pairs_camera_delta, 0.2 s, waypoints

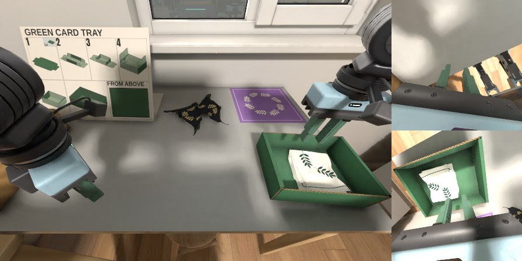R 273 14 344, 0 70 72, -99 -10 10, 24. L -202 109 285, 0 70 71, 76 46 -46, 30. Base. Head 0 46. Camera 1154, 0 -70 -72

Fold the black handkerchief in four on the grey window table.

R: position x=-13 y=-10 z=+8 rotation rx=+0.0 ry=+5.6 rz=+5.7 grip=+1 | L: position x=-2 y=-7 z=+7 rotation rx=+0.0 ry=+2.1 rz=+2.1 | base forward=+0 left=+0 turn_left=+0.0
